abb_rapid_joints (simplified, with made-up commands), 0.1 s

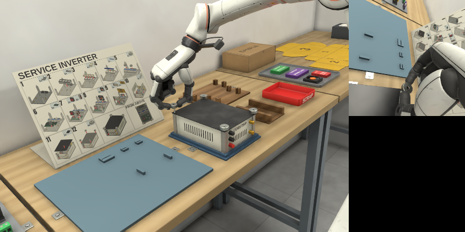R joints 9 28 82 19 72 -105, 703 28 91, 0 0 -100, 52 86 0, 8, tips 25 45 154, 25 85 156, 9 64 89, -15 61 79, -31 60 72. Torso joints 425. Base. Camera 58 753 512, 60 -68 -42, -77 -64 -7
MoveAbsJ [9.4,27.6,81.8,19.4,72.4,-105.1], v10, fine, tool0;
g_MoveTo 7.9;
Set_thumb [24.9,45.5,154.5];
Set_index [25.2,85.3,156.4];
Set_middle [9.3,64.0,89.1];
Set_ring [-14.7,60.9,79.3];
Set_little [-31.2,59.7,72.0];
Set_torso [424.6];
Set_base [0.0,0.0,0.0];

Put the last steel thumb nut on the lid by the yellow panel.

MoveAbsJ [9.4,27.5,82.3,19.7,72.0,-105.0], v20, fine, tool0;
g_MoveTo 0.0;
Set_thumb [24.7,51.8,152.0];
Set_index [26.2,78.8,153.9];
Set_middle [9.3,64.1,89.0];
Set_ring [-15.0,61.4,78.9];
Set_little [-30.2,58.9,72.7];
